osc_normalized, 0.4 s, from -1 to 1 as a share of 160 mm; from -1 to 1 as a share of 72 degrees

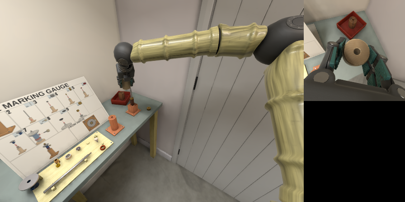R 727 207 265, 56 25 -79, 41 -91 0, 50. Base. Camera 138 6 536, 83 6 -56, 8 -100 0

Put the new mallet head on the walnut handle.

[0.244, -0.063, -0.035, 0.000, 0.000, 0.000, 0.28, 0.000, 0.000, 0.000]
